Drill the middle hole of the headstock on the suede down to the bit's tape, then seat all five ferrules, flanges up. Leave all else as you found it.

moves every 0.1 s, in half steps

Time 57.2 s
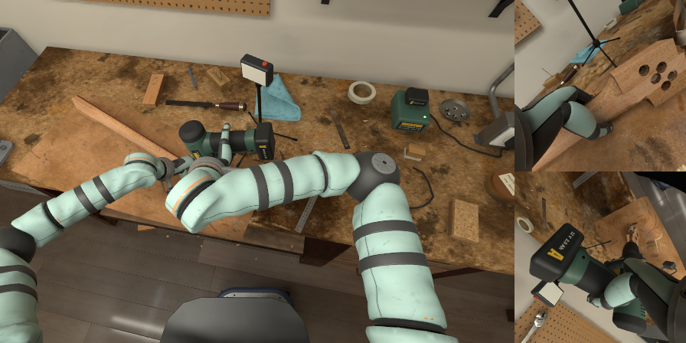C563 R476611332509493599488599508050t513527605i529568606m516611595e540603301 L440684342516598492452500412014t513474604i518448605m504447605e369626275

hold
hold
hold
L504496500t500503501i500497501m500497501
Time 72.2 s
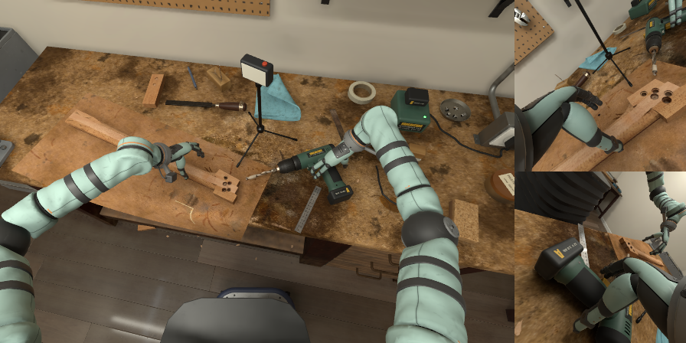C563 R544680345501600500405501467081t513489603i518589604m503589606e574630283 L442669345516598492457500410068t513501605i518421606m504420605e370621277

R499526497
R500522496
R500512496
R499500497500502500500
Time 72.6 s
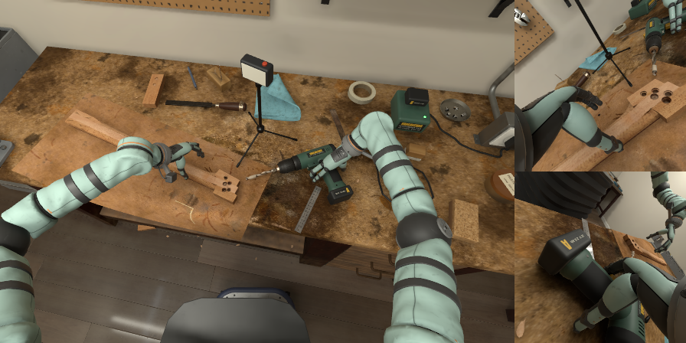C563 R544685344501600500405501468081t513489603i518589604m503589606e572632283 L442669345516598492457500410068t513501605i518421606m504420605e370621277

hold
hold
Rt501509501i500495501m500509498
Rt503522501i500491502m500519495
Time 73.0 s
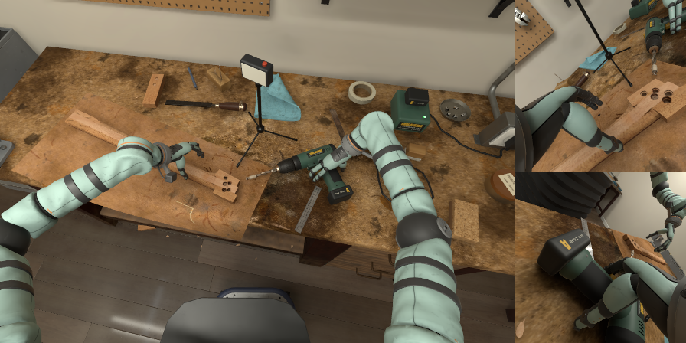C563 R544685345501600500405501468081t514495604i518586605m503595605e572632283 L442669345516598492457500410068t513501605i518421606m504420605e370621277

Rt504533501i500476503
Rt505541497i501470501
Rt504539493i500468497
Rt504544484i500469493
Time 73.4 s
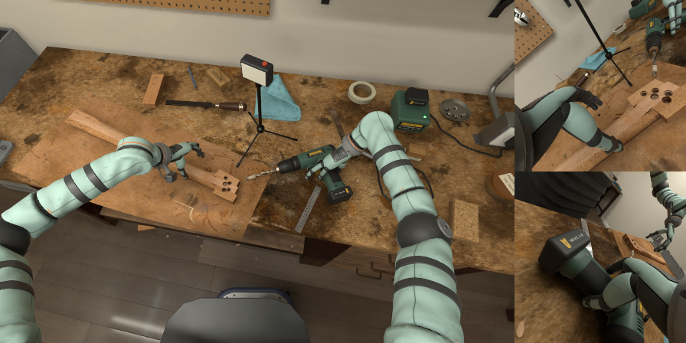C563 R544685345502600500405502468057t518518607i519568608m503608601e572632283 L442669345516598492457500410068t513501605i518421606m504420605e370621277

Rt504547479
hold
hold
hold
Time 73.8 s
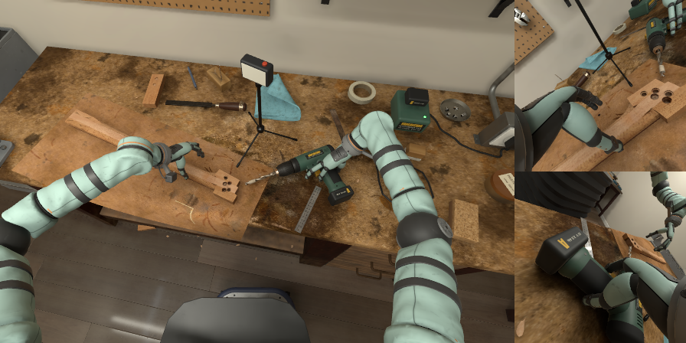C563 R544685345502600500405502469055t518520607i523569608m503608601e572632283 L442669345516598492457500410068t513501605i518421606m504420605e370621277

L500512496
L499530497
R499490497 L499536497
R499478497500498500500 L499534497
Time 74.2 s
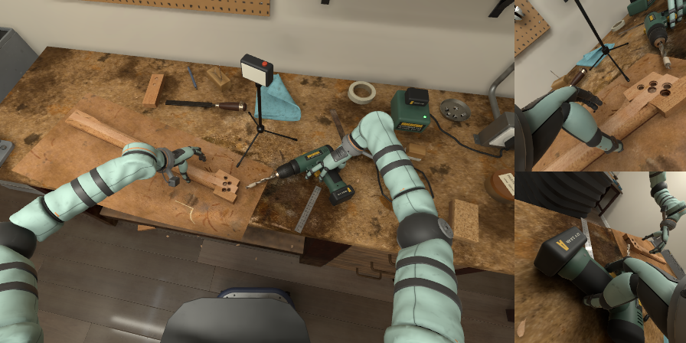C563 R544685345502600500405502469055t517521607i524569607m503608601e572632283 L442676345516598492457500410068t513501605i518421606m504420605e370624277

R497442498503498499500 L499528497
R495408502505498498500 L500522496
R484394507511496492500 L498518495
R477388512519492487500m498498500 L498516495
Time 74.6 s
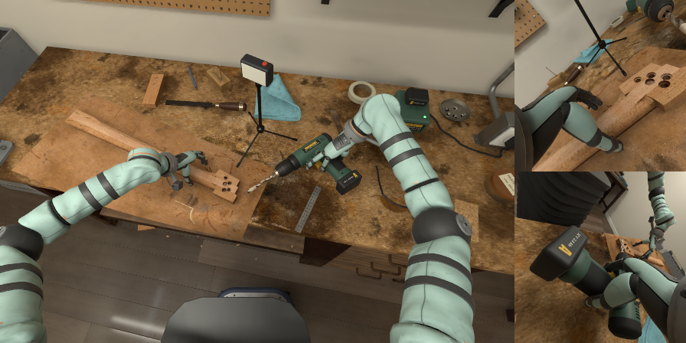C563 R543667347509599508406511466055t514521606i526569607m505609600e577626283 L442682345516598492457500410068t513501605i518421606m504420605e372627276

R471392516523490483500m497497501 L497514496
R466402515526490482500m496497501 L497512498
R464412512526490482500m495497501 L499508497
R462414506526492482500m495497502
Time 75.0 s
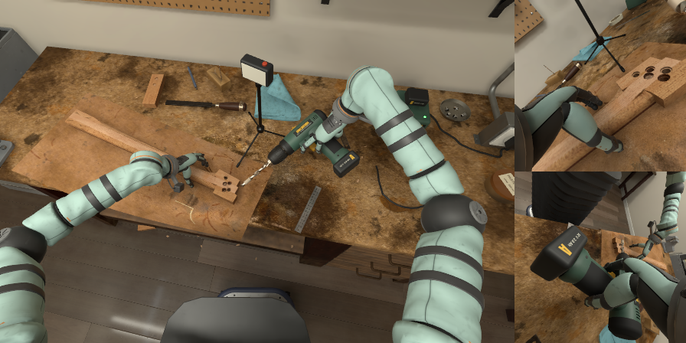C563 R536648351523593528413533464055t514521606i525569607m503608600e577616287 L442684345516598492457500410068t513501605i518421606m504420605e372629276

R458418502526492482500
R455420498524490481500
R453424494524490481500
R450428490526490482500
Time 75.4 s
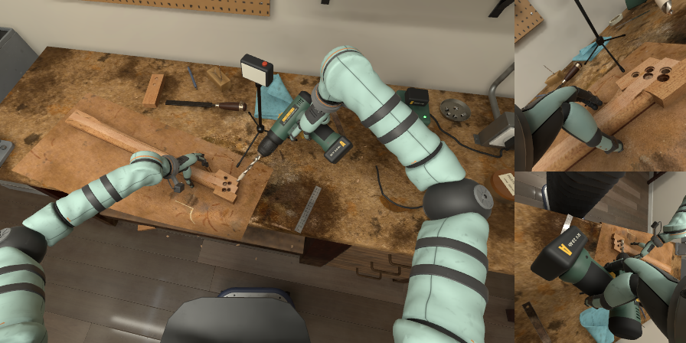C563 R527632352535581548423554466055t514522606i525570607m503608601e575607291 L442684345516598492457500410068t513501605i518421606m504420605e372629276

R450430488526490482500
R447432484526490482500 L499496497
R445436480524490481500e467472518
R445440476523490483500e461472520
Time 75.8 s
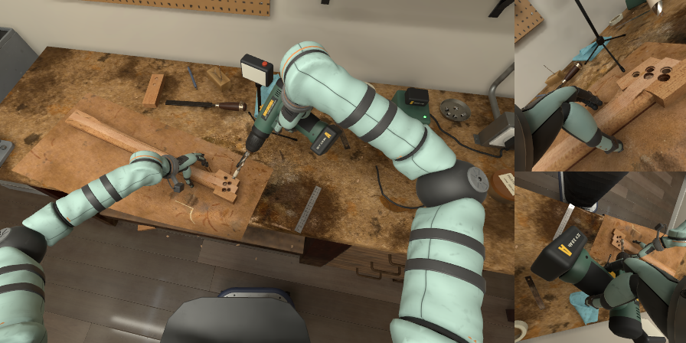C563 R515618350543563565436572473055t513522606i525570607m504609600e569599295 L442684345516598492457500410068t513501605i518421606m504420605e372629276

R442444472525490484500e466466515
R441450469526492482500
R441454467526492482500
R441462467523490483500
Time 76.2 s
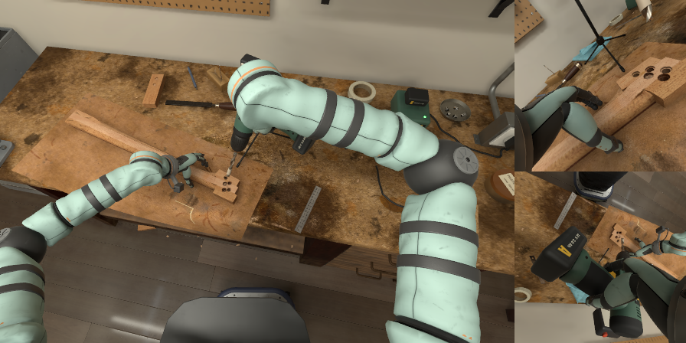C563 R502608344546541579450585485054t513523606i525571607m504609600e560590298 L442684345516598492457500410068t513501605i518421606m504420605e372629276

R440468464523490483500
R440476460524490481500
R439486457526490482500
R439496457526490482500
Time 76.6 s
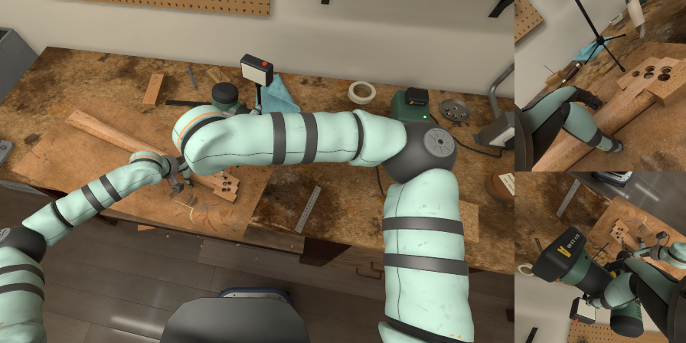C563 R488605336544517588465594500053t512524606i525571607m504608601e548581300 L442684345516598492457500410068t513501605i518421606m504420605e372629276

R440508455524490481500e431484505
R447514456523492483500e428488501
R468508471515494490500e456498501
hold
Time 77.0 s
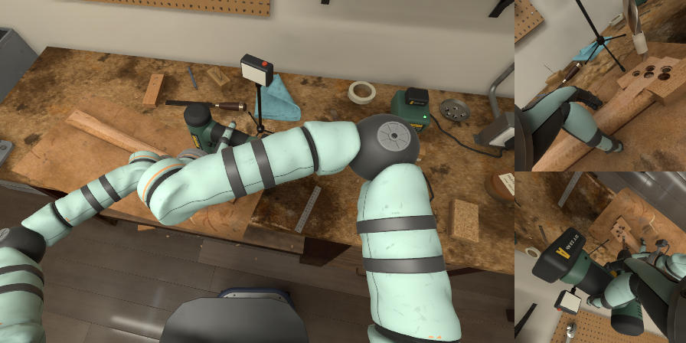C563 R478607330540499592476596512052t511525606i526572607m504607601e535577300 L441684345516598492457500410068t513501605i518421606m504420605e372629276

hold
hold
hold
hold
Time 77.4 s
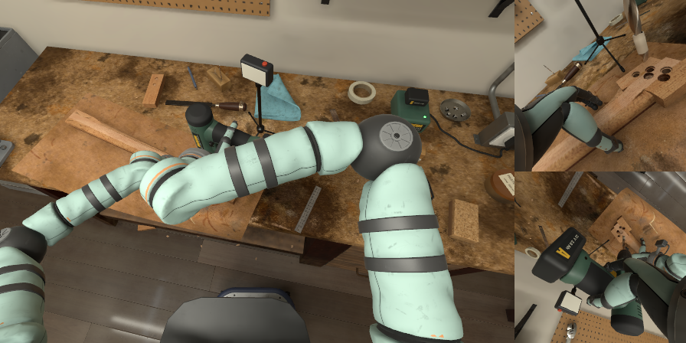C563 R479607330540499592475596511052t511525606i526572607m504607601e535578300 L442684345516598492457500410068t513501605i518421606m504420605e372629276

L500494496
hold
hold
hold
Lt500498500i500501500m500502500
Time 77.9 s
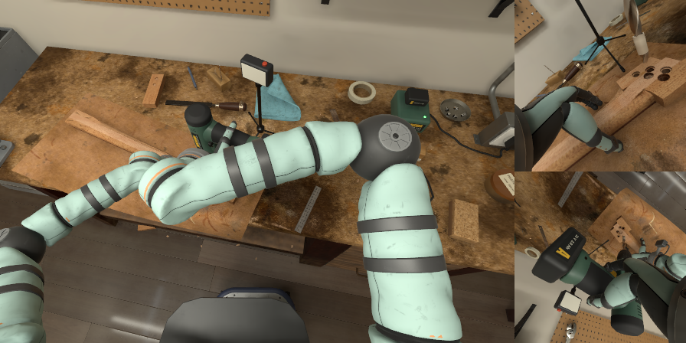C563 R479607330540499592475596511052t511525606i526572607m504607601e535578300 L442684345516598492457500410068t513501605i518421606m504420605e372629276

Lt500492500i500507500m500508500
Lt500489500i500510500m500512500
Lt500489500i500510500m500512500
Lt500490500i500510500m500512500
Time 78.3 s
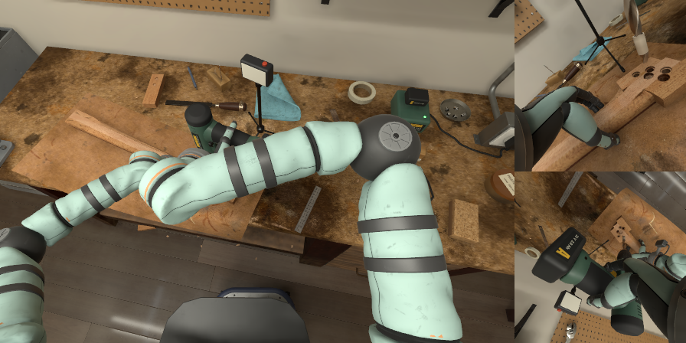C563 R479607330540499592475596511052t511525606i526572607m504607601e535578300 L442684345516598492457500410048t513491605i518430606m504431606e372629276

Lt500490500i500511500m500511500
Lt500501500i500501500m500501500
Lt501489498i500505499m500503498
Lt502475494i499513497m500507497
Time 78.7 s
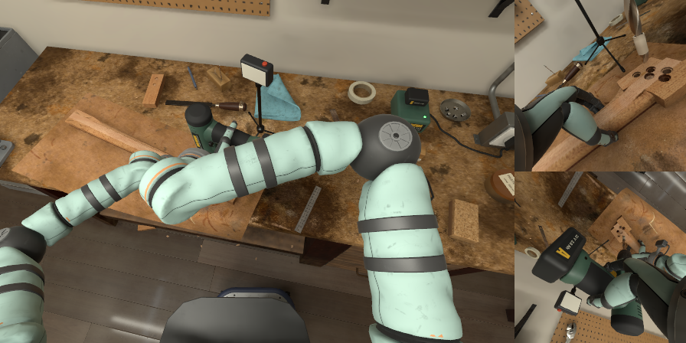C563 R479607330540499592475596511052t511525606i526572607m504607601e535578300 L442684345516598492457500410040t513487605i518435606m504434605e372629276

Lt503467490i499520495m500511497
L502496497m500512497
Lt503467489i500523493m500516496
hold
Lm500515496
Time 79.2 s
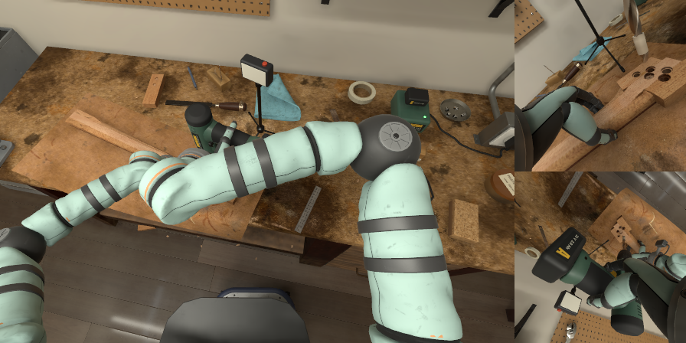C563 R479607330540499592475596511052t511525606i526572607m504607601e535578300 L442684345516598492457500410038t513486605i518436605m504435605e372629276

hold
hold
R503500495
R502508497
R504512497
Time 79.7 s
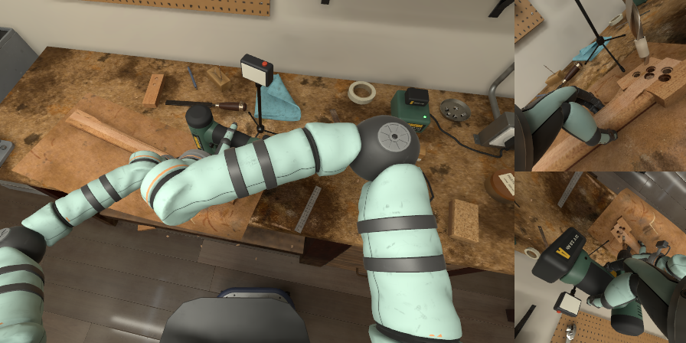C563 R479609330540499592475596511052t511525606i526572607m504607601e535579300 L442684345516598492457500410038t513486605i518436605m504435605e372629276

R504512497502500501500
R505512496
R505512496502500501500
R505512496
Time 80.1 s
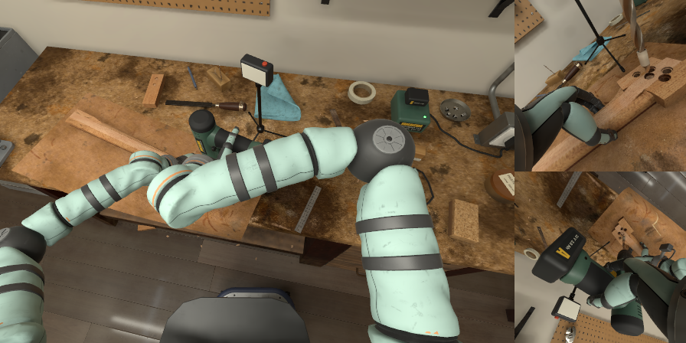C563 R480613330540498592476596512052t511525606i526572607m504607601e535581300 L442684345516598492457500410038t513486605i518436605m504435605e372629276

R505512496
hold
hold
hold
hold
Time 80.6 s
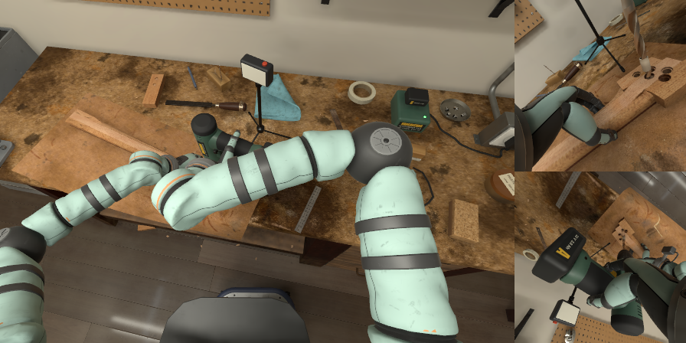C563 R480615330540498592476596512052t511525606i526572607m504607601e535583301 L442684345516598492457500410038t513486605i518436605m504435605e372629276

R502494497
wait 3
R505494496
hold
R505496496
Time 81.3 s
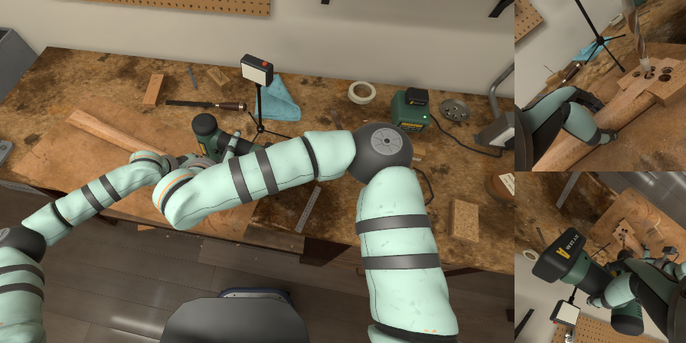C563 R480615330540498592476596512052t511525606i526572607m504607601e536583301 L442684345516598492457500410038t513486605i518436605m504435605e372629276

R503498495
R503498495
R503498495
R502498497
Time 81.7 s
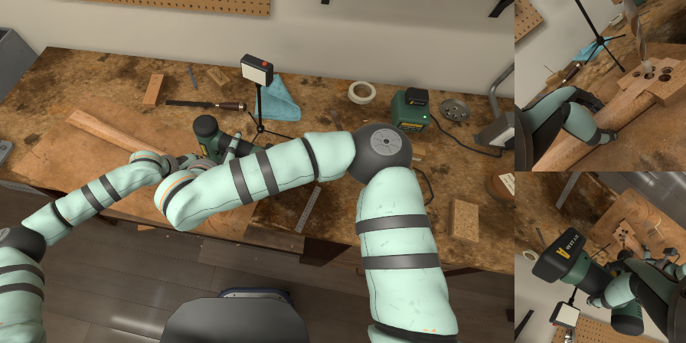C563 R480617330540498592476596512052t511525606i526572607m504607601e536584301 L442684345516598492457500410038t513486605i518436605m504435605e372629276

hold
hold
R501494494
hold
hold
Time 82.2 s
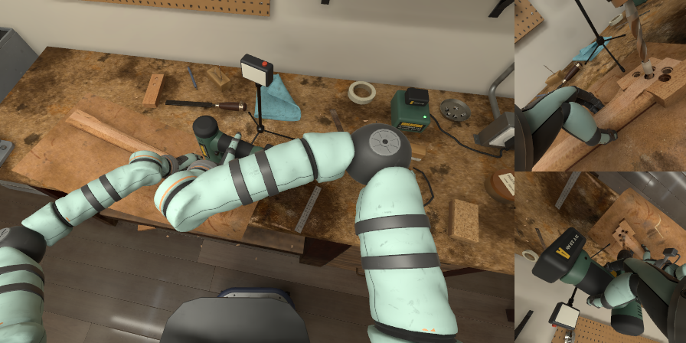C563 R480617330540498592476596512052t511525606i526572607m504607601e536584301 L442684345516598492457500410038t513486605i518436605m504435605e372629276

hold
R502494497
R502496497
R503498495
hold
R502496497
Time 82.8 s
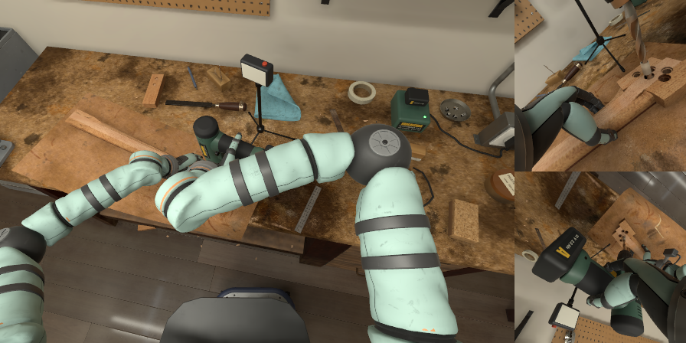C563 R480617330540498592476596513052t512524606i526572607m504607602e536584301 L442684345516598492457500410038t513486605i518436605m504435605e372629276

R502498497
R502498497500500500500
hold
hold
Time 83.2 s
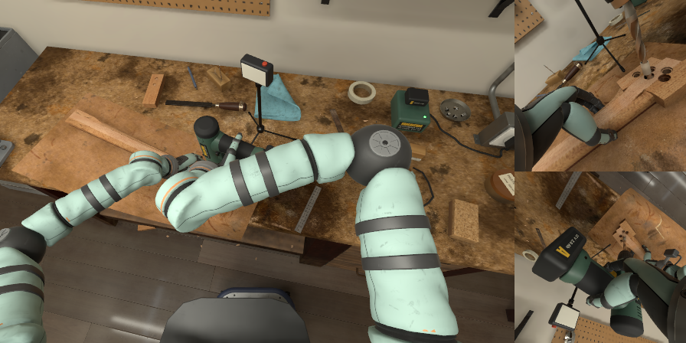C563 R480618330540498592477596512052t512524606i526572607m504606602e536585301 L442684345516598492457500410038t513486604i518436605m504435605e372629276

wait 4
R500496496500500500500
hold
hold
R502496497500500500500
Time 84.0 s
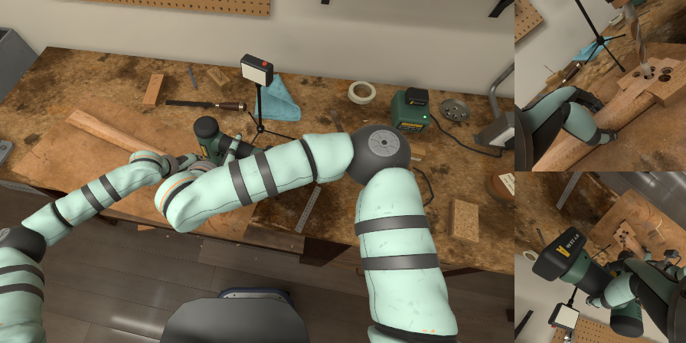C563 R480618330540498592478597512052t513524606i525572607m503606602e536584301 L442684345516598492457500410038t513486604i518436605m504435605e372629276

Lt504466489i498522494
hold
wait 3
R502494497
R502492497
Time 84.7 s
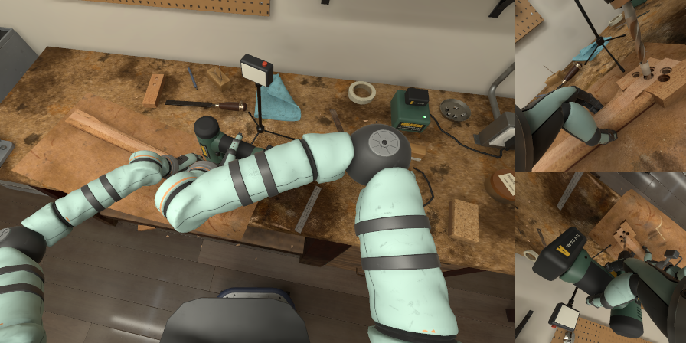C563 R481617330540498592478597512052t513524606i525572607m503606602e536584301 L442684345516598492456500410038t512486605i516436605m503435605e372629276

hold
hold
hold
hold
hold
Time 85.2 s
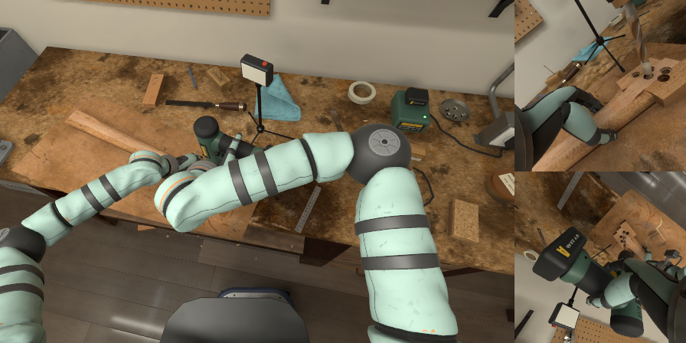C563 R480617330540498592478597512052t512524606i525572607m503606602e536584301 L442684345516598492456500410038t513486605i516436605m503435605e372629276

R503494495500502500500
hold
hold
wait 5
R502494497502500501500
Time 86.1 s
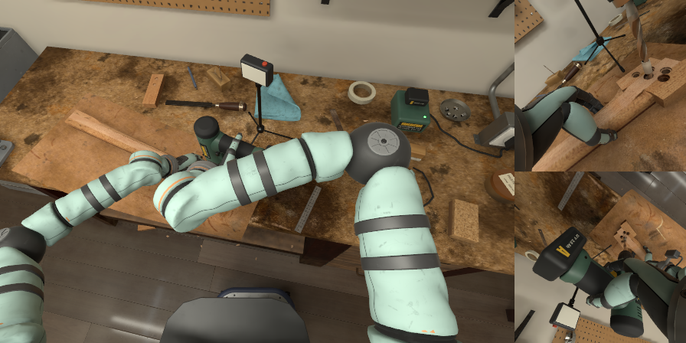C563 R481617330541497591479597512052t512524606i525572607m503606602e535583301 L442684345516598492456500410038t513486605i516436605m503435605e372629276

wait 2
R502496497
Lt503466488
hold
R502496497
R502498497
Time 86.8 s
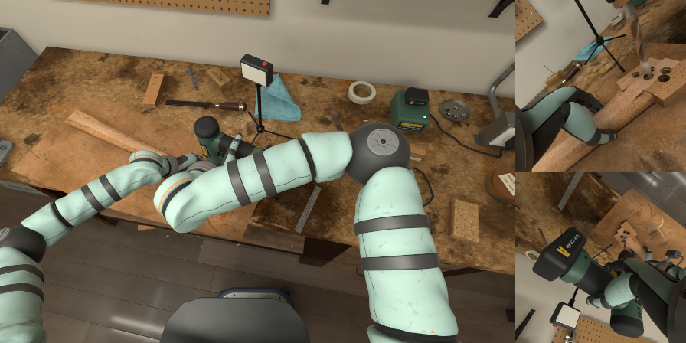C563 R481617330541497591479597513052t512524606i525572607m503606602e535583301 L442684344516598492456500410038t512486604i516436605m503435605e372629276

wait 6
R502496497
hold
hold
R502494497
hold
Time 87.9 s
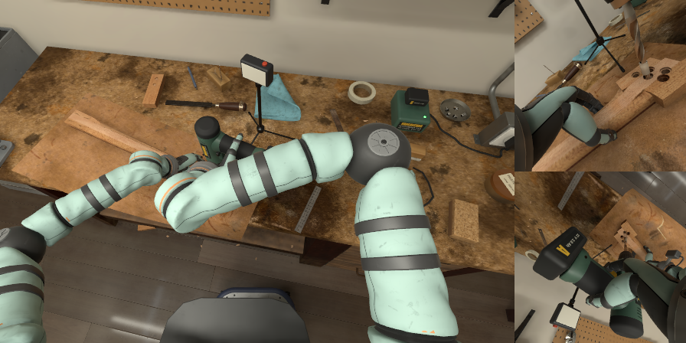C563 R481618330541497591479597513052t513524606i525572607m503606602e535584301 L442684344516598492457500410038t512486604i516436605m503435605e372629276

hold
hold
hold
hold
R502494497
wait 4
Lt502466489i501522494
hold
R502494497498500499500
hold
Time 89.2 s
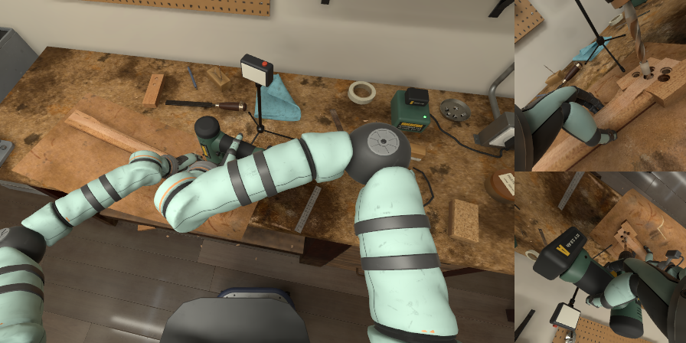C563 R481618330541497591479597513052t513524606i525572607m502606602e535583301 L442684345516598492457500410038t512486604i518436605m503435605e372629276

hold
hold
R503494495499498502500
hold
hold
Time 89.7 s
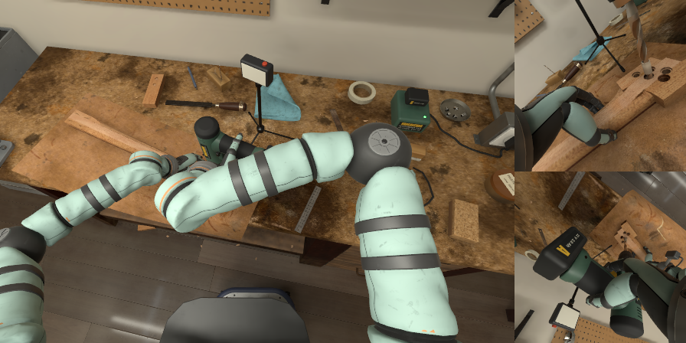C563 R481617330540497592479597512052t513524606i525572607m502606602e535583301 L442684345516598492457500410038t512486604i518436605m503435605e372629276

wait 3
R502492497
hold
hold
R503494495498500499500
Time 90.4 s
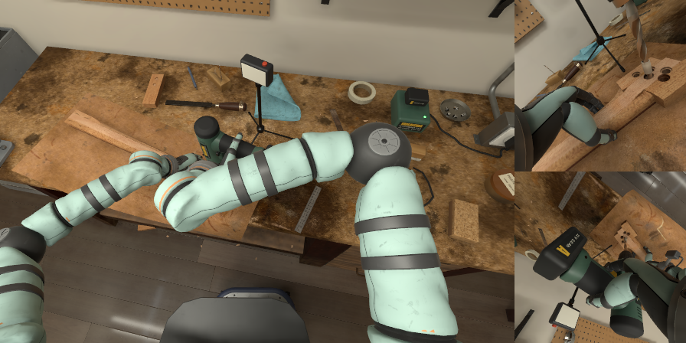C563 R481617330540497592479597512052t513524606i525572607m502606602e535583301 L442684345516598492457500410038t512486604i518436605m503435605e372629276

hold
R503492495499500502500
hold
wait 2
R500494496
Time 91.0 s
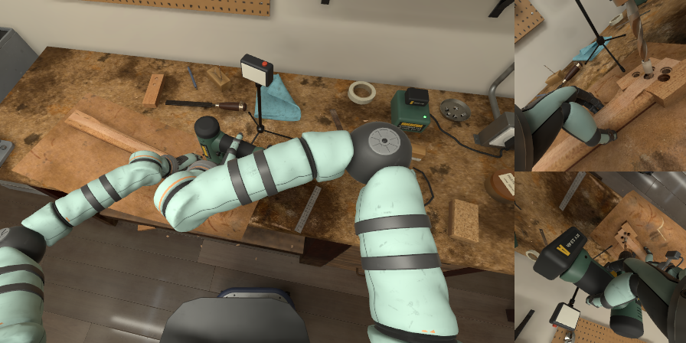C563 R481617330540497591480597512052t513524606i525572607m502606602e535583301 L442684345516598492457500410038t512486604i518436605m503435605e372629276

hold
R503496495
hold
hold
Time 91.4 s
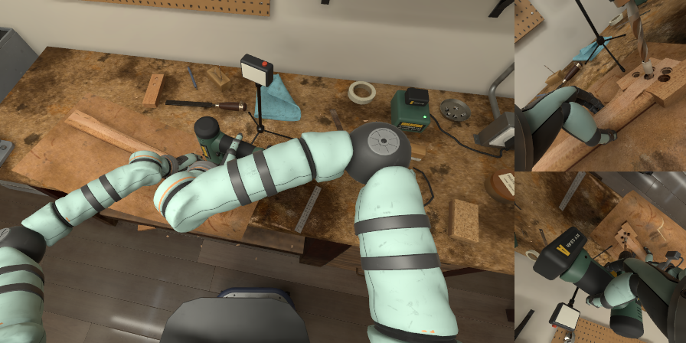C563 R481617330540497591480597512052t513524606i525572607m502606602e535583301 L442684345516598492457500410038t512486604i518436605m503435605e372629276

R502496497
hold
R502496497
hold
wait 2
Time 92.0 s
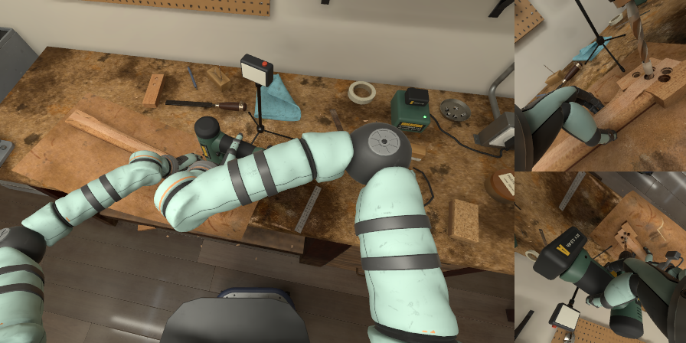C563 R481618330540498591480597511052t513524606i525572607m502606602e535583301 L442684345516598492457500410038t512486604i518436605m503435605e372629276

R498494499498500499500
R496494503497500498500
R494494506495500497500e496518503
R494492506495500497500e496518503
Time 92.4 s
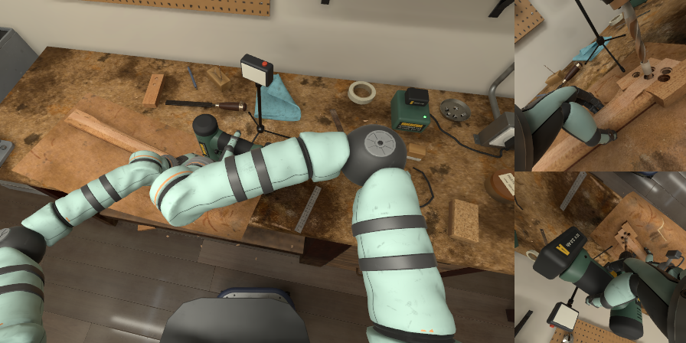C563 R479617332540499591482598509052t514524606i525572607m502605602e534585301 L442684344516598492457500410038t512486604i518436605m503435605e372629276

R494494506494500499500e493508501
R495494504497500498500e493508501
R498494499e497506501
hold
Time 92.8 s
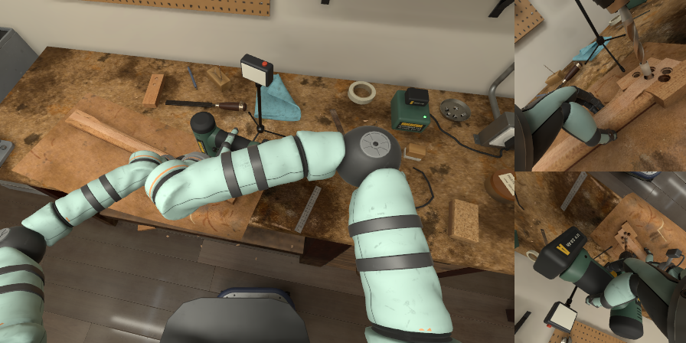C563 R478617333541500591483598507052t514524606i525572607m502605602e533585301 L442684344516598492457500410038t512486604i518436605m503435605e372629276

R502496497
hold
R502498497497500501500 Lt503466489i499522494
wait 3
R502498497
hold
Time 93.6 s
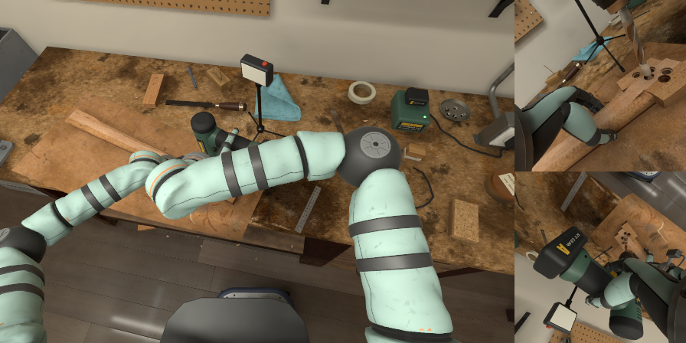C563 R478617333541501591484598507052t514524606i525572607m502605602e533586301 L442684344516598492457500410038t512486604i517436605m503435605e372629276

hold
R502496492502500501500
R503494490
R503492490502500501500
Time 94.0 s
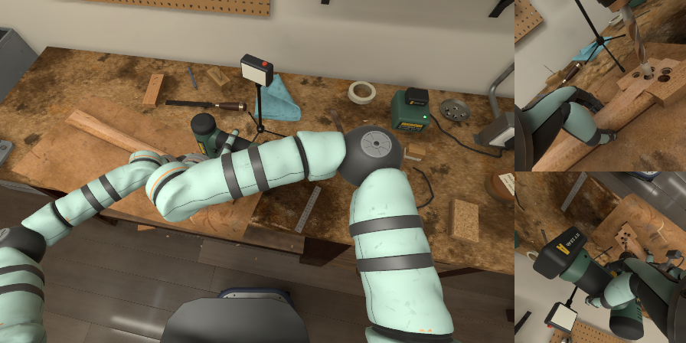C563 R479617332541500591483598508052t514524606i525572607m502605602e533585301 L442684344516598492457500410038t512486604i517436605m503435605e372629276

R506492490503500502500
R507492488
R507492488503498504500e504486497
R505492491e501490498
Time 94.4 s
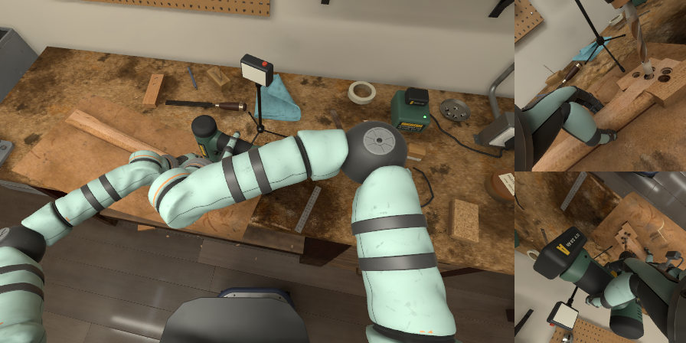C563 R479617331540497592482598511052t513524606i525572607m502606602e533582301 L442684345516598492457500410038t512486604i517436605m503435605e372629276

hold
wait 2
R503494495
R503494495498500499500
R503496495
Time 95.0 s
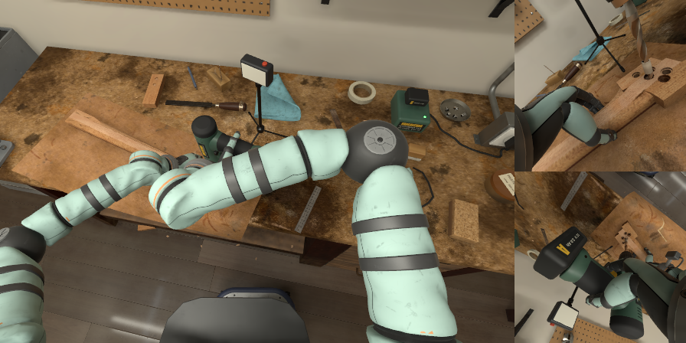C563 R479617331540497592483598510052t513524606i525572607m502606602e533581300 L442684345516598492457500410038t512486604i517436605m503435605e372629276

hold
hold
hold
R503496495499500502500
R503496495500500504500
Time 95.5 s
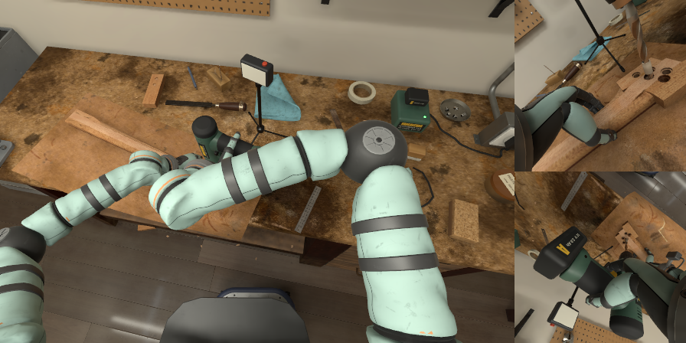C563 R480617331540497591482598511052t514524606i525572607m502605602e533582300 L442684345516598492457500410038t512486604i517436605m503435605e372629276

R503494495499500502500
R502494497499500497500
hold
R500494496497500498500
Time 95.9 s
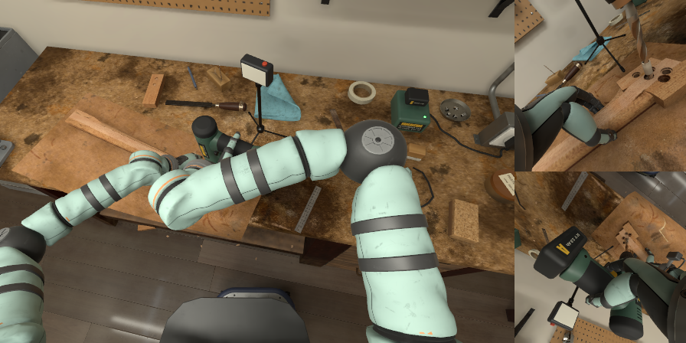C563 R479617331541497591484598511052t514524606i525572607m502606602e533581300 L442684345516598492457500410038t512486604i517436605m503435605e372629276

hold
R503494495499500502500
R505494496500500504500m504505497
Rm506507495
